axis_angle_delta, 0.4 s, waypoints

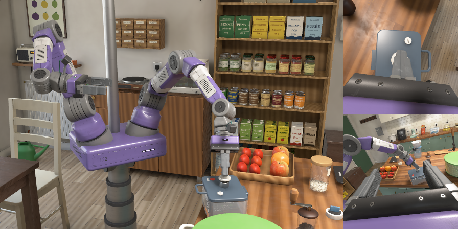R 360 -163 417, 53 85 -7, 85 -53 -5, 94. L 659 139 147, 49 -30 -82, -52 -86 0, 0. Camera 1625 -589 711, -84 46 -29, 48 88 0

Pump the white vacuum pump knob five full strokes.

right position: 0.1 0.0 0.0
left position: 0.0 0.0 0.4; rotation: 0.22 0.95 -0.21 0.3
